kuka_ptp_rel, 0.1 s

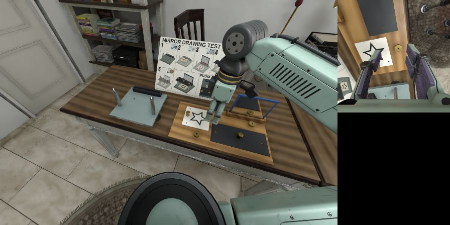R joints 90 106 -65 122 118 -102 -25, 547 -147 168, -1 0 -100, -90 43 1, 51. Torso joints 562. Base. Camera 234 5 519, 66 4 -75, 6 -100 0

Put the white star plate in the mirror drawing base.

PTP_REL {A1 -1.20, A2 0.43, A3 -1.22, A4 -0.13, A5 -0.77, A6 1.37, A7 -6.95}
